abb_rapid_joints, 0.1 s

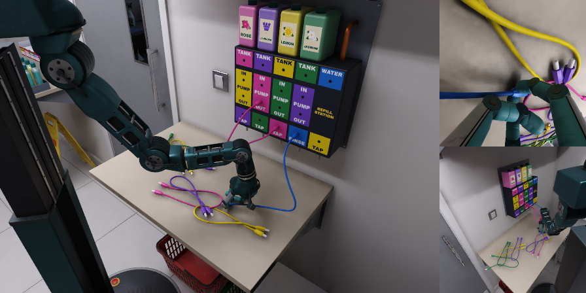R joints 5 25 70 -6 -81 -158, 490 -25 915, -37 20 -91, -81 42 42, 23, tips 0 30 106, 12 7 149, -13 8 150. Torso joints 823. Base. Camera 338 -815 1713, 12 82 -56, 99 -16 -2
MoveAbsJ [5.3,25.2,70.4,-5.6,-81.5,-157.7], vmax, fine, tool0;
g_MoveTo 22.8;
Set_thumb [0.0,29.5,106.3];
Set_index [12.4,7.2,149.5];
Set_middle [-13.2,7.6,150.0];
Set_torso [822.7];
Set_base [0.0,0.0,0.0];

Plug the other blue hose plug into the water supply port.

MoveAbsJ [6.1,28.5,66.0,-5.4,-80.3,-158.3], vmax, fine, tool0;
g_MoveTo 8.4;
Set_thumb [0.0,29.4,105.6];
Set_index [-9.2,-5.6,134.0];
Set_middle [7.8,-4.8,135.4];
